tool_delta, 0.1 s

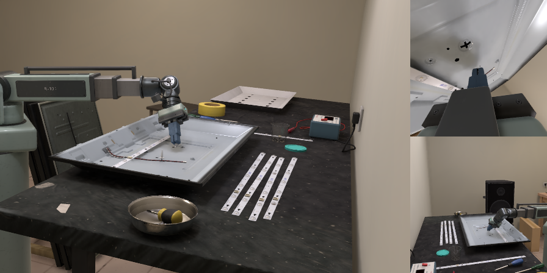R -72 391 1473, 18 73 -66, 87 -42 -24, 2. Camera 433, 2 24 97, 100 -7 0

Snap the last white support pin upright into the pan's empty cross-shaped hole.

R504501494498511515498
